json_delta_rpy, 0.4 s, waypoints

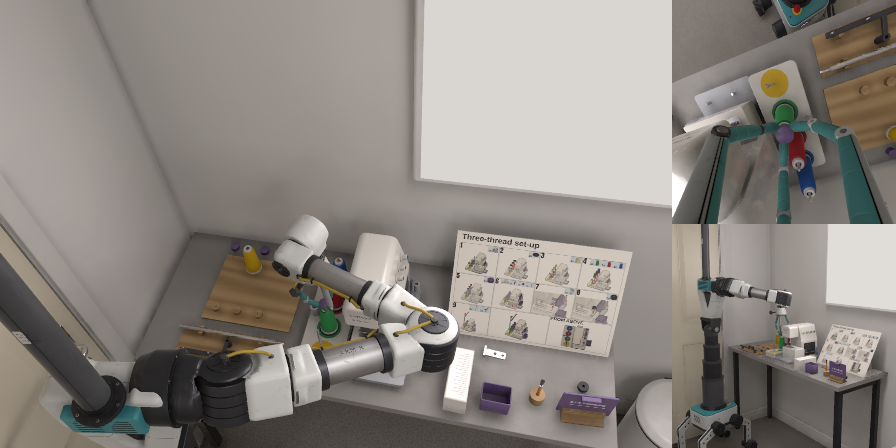R 424 -310 929, 1 -3 -100, 87 50 0, 21, tips 0 -15 199, 14 9 199, -17 9 199. Base. Camera -418 -512 2281, 63 11 -77, 6 -99 -9

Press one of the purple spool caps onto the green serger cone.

{"arm": {"position": {"x": -0.4, "y": 0.3, "z": -6.9}, "grip": 0.04, "thumb": {"thumb_x": 0.0, "thumb_y": 5.7, "thumb_z": -1.5}, "index": {"index_x": -10.9, "index_y": -1.9, "index_z": -3.1}, "middle": {"middle_x": 16.7, "middle_y": -9.4, "middle_z": -6.6}}, "base": {"forward": 0.0, "left": 0.6, "turn_left": 0.0}}
